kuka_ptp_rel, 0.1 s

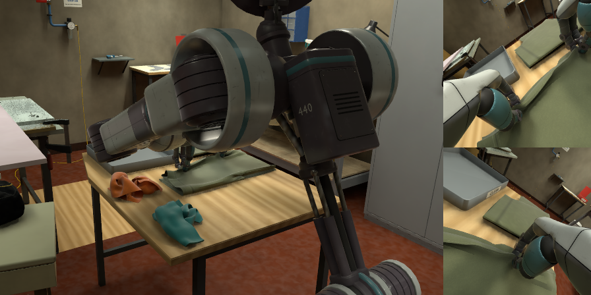R joints 91 51 -78 76 -125 45 -145, 891 -394 750, 0 0 -100, 100 0 0, 0, tips 22 54 150, 30 70 154, 5 68 152. L joints 93 9 -84 76 29 -72 73, 830 -165 747, 1 -1 -100, -100 1 -1, 0, tips 22 -53 150, 30 -70 154, 6 -67 152. Torso joints 421. Base. Camera -604 647 1372, 78 -54 -31, -56 -83 3

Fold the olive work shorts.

R: SET_thumb({thumb_x 0.4, thumb_y 1.1, thumb_z 0.3})
